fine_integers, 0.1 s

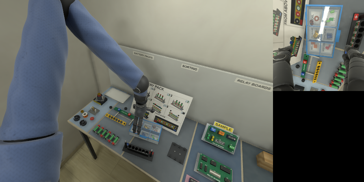R 203 -788 128, 6 -11 -99, -41 90 -13, 152, tips 0 -92 177, 15 91 178, -15 90 178. Base. Camera -146 -382 845, 53 -54 -65, -71 -70 1
20304,-78773,12805,-6528,30332,-1930,15230,0,-9188,17661,1517,9066,17804,-1517,9045,17804,0,0,0

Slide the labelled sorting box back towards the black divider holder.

21621,-78660,9830,-6580,30574,-670,15230,0,-9219,17669,1517,9037,17805,-1517,9017,17805,3,7,1
